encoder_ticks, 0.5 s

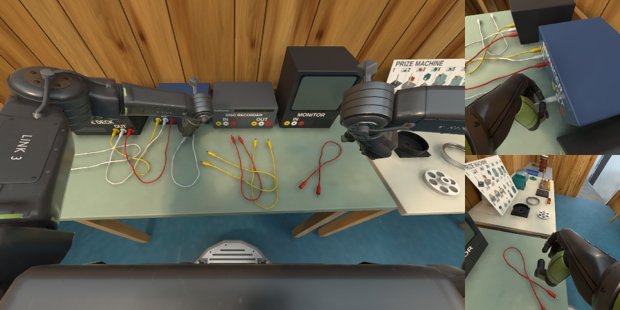R joints 122 59 -120 134 -106 112 -4, 386 -341 982, 40 -8 -91, -20 -98 0, 7, tips 18 31 107, 18 63 108, 6 43 75, -10 40 66, -22 39 60. L joints 97 20 -119 85 -114 79 0, 596 157 841, 52 -19 -83, 7 -96 26, 0, tips 17 -37 106, 19 -54 108, 7 -44 65, -10 -42 58, -22 -41 52. Torso joints 365. Base. Head 0 54. Camera 94 -1 1324, 59 0 -81, 0 -100 0
3441,2720,688,3571,844,3327,2005,7,18,31,107,18,63,108,6,43,75,-10,40,66,-22,39,60,3148,2281,694,3019,753,2952,2046,0,17,-37,106,19,-54,108,7,-44,65,-10,-42,58,-22,-41,52,365,0,0,2048,2048,2661

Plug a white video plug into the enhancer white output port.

3439,2719,687,3568,842,3325,2003,7,18,32,107,18,63,108,6,44,75,-10,40,65,-21,39,59,3143,2270,698,2988,755,2945,2029,0,19,-46,102,21,-46,103,7,-45,62,-10,-43,57,-22,-42,51,365,0,0,2048,2047,2661
